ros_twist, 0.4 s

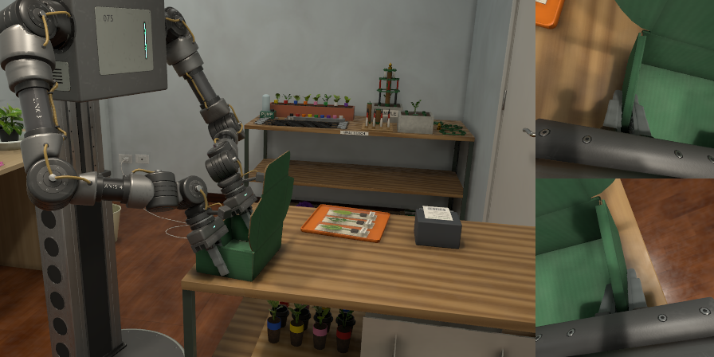R 500 -114 782, 47 5 -88, 11 -99 0, 9. L 472 104 799, 50 7 -86, 13 -99 -1, 10. Base. Camera 1110 -1116 1350, -43 86 -28, 89 45 2

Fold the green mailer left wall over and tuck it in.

right_twist: {linear: {x: 0.000, y: 0.000, z: 0.000}, angular: {x: 0.00, y: 0.00, z: 0.00}}
right_gripper: {position: 0.008}
left_twist: {linear: {x: 0.000, y: 0.000, z: -0.048}, angular: {x: 0.00, y: 0.00, z: 0.00}}
left_gripper: {position: 0.008}
cmd_vel: {linear: {x: 0.000, y: 0.000}, angular: {z: 0.000}}
